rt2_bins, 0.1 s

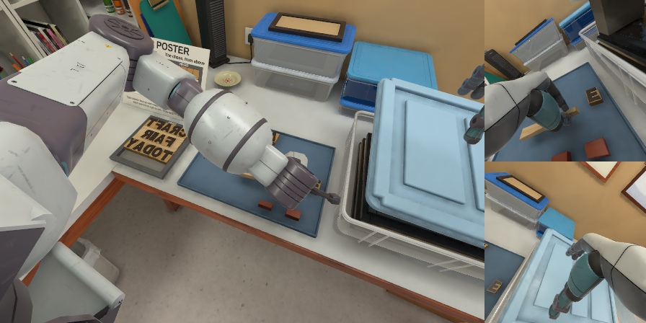R 652 -169 1198, 0 0 -100, 100 0 0, 119, tips 21 -14 152, 30 130 154, 6 130 155. L 559 89 867, 10 3 -99, -95 -29 -10, 0, tips 21 -45 152, 24 -72 154, 9 -54 83. Camera 164 36 1465, 52 30 -80, 50 -87 0

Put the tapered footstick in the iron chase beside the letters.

0 128 128 128 128 128 128 0 128 128 128 128 128 128 128 128 128 127 148 128 128 128 128 254 128 128 128 128 128 128 128 128 128
